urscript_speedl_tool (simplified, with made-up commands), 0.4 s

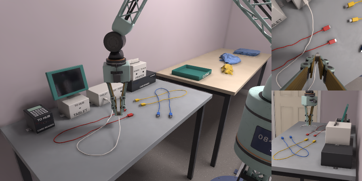R -84 452 808, 1 100 0, 99 -1 11, 14. Camera 1358, 0 39 92, 100 -1 0

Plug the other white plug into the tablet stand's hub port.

speedl(in_tool([0.072, -0.199, -0.004, 0.01, 0.00, -0.74]), a=5)
rq_move(255)
